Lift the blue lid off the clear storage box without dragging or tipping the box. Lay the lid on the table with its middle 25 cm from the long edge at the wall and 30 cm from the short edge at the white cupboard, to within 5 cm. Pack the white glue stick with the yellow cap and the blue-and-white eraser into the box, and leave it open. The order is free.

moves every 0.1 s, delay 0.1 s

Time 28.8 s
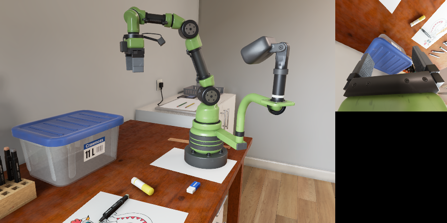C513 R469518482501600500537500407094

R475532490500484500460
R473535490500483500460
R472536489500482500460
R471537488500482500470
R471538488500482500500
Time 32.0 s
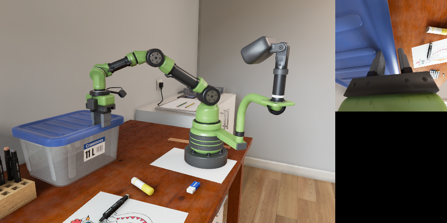C513 R440566471499600500587501450027

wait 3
R500500500
R500498500499500499500
R500493500499500497500
R500487500498500496500
R499484501497500495500
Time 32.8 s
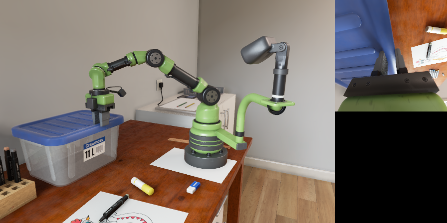C513 R440564471501600499586499450022

R499483501497500495500
R497484502498500496500
R494485503
R493487504501500501500
R493488503502500505500
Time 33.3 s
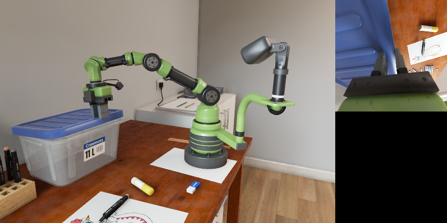C513 R439558471508600496586491450022

R495489502503500507500
R497490501504500508500
R499493500504500507500
R499495500503499506500
hold
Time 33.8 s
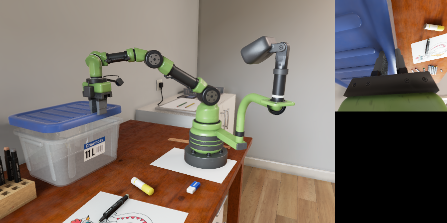C513 R438555472500600500586500450022

R499498501501500502500
hold
hold
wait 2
R503499506
R508498514
